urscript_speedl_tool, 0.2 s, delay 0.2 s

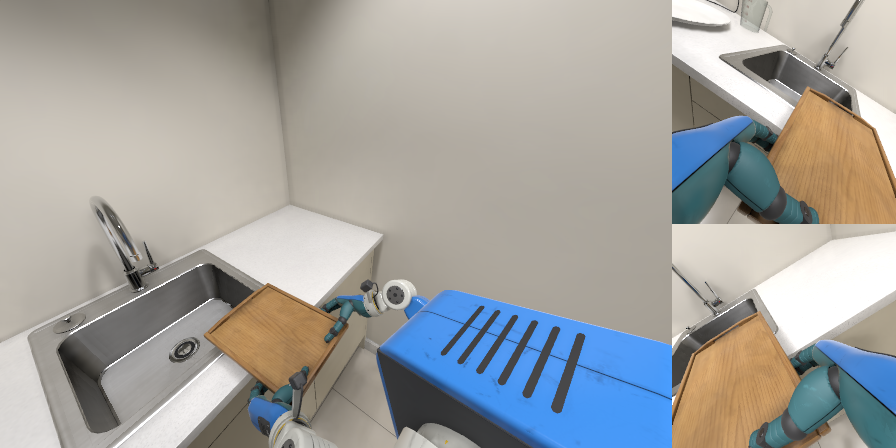R -35 539 408, -73 47 -49, -36 35 87, 84, tips 17 -2 125, 19 98 125, 4 95 125. L -116 539 280, 13 47 87, 93 -35 5, 83, tips 16 3 124, 20 -96 125, 4 -93 125. Base. Head -46 29. Camera 1493, 0 48 88, 100 0 0

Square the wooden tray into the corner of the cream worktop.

speedl(in_tool([0.000, 0.000, 0.000, 0.00, 0.00, 0.00]), a=5) # right
rq_move(77) # right
set_thumb([-0.001, -0.003, -0.001]) # right
set_index([0.000, 0.000, 0.000]) # right
set_middle([0.000, 0.000, 0.000]) # right
speedl(in_tool([0.000, 0.000, 0.000, 0.00, 0.00, 0.00]), a=5) # left
rq_move(40) # left
set_thumb([0.000, 0.000, 0.000]) # left
set_index([0.000, 0.000, 0.000]) # left
set_middle([0.000, 0.000, 0.000]) # left
set_base([0.014, -0.049, 0.00])
set_head([0.00, 0.00])
